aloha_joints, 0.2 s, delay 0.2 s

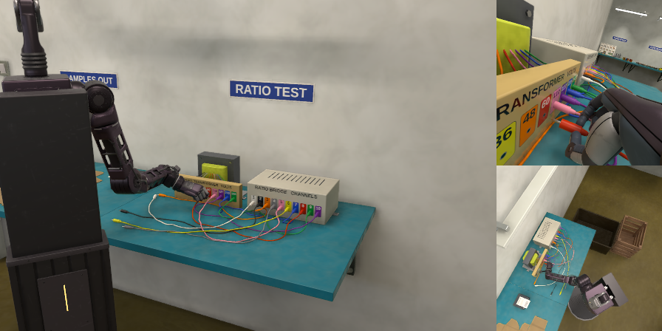R joints 3 10 40 75 -51 -71 119, 262 -565 39, 16 -49 -85, -74 -63 23, 2, tips 15 28 90, 16 47 92, 6 37 54, -9 36 48, -18 35 43. Torso joints 808. Base. Camera -1385 -18 724, 87 -40 -30, -42 -91 0
[0.050, 0.181, 0.699, 1.309, -0.890, -1.234, 2.071, 0.03, 0.015, 0.028, 0.090, 0.016, 0.047, 0.092, 0.006, 0.037, 0.054, -0.009, 0.036, 0.048, -0.018, 0.035, 0.043, 0.808, 0.000, 0.000, 0.000]

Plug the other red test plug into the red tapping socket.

[0.089, 0.208, 0.702, 1.243, -0.900, -1.234, 2.090, 0.00, 0.016, 0.032, 0.088, 0.016, 0.043, 0.090, 0.006, 0.037, 0.054, -0.009, 0.036, 0.047, -0.018, 0.035, 0.043, 0.808, 0.000, 0.000, 0.000]
